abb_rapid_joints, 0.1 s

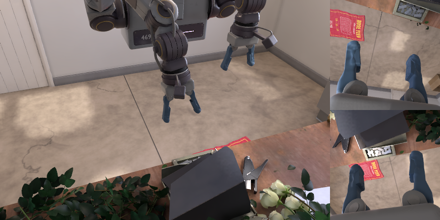R joints 142 5 31 102 24 -29 6, 437 -97 291, 21 10 -97, 0 -99 -10, 72. L joints 151 13 46 110 47 -48 1, 351 111 356, 0 0 -100, 0 -100 0, 72. Torso joints 586. Base. Camera 930 -318 715, -75 26 -61, 33 94 1
T_ROB_R: MoveAbsJ [142.0,5.1,31.2,102.1,24.2,-29.1,6.0], vmax, fine, tool0;
T_ROB_R: g_MoveTo 71.7;
T_ROB_L: MoveAbsJ [151.0,13.5,46.5,109.6,46.9,-47.6,1.4], vmax, fine, tool0;
T_ROB_L: g_MoveTo 72.0;
Set_torso [585.8];
Set_base [0.0,0.0,0.0];

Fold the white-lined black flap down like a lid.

Stop;
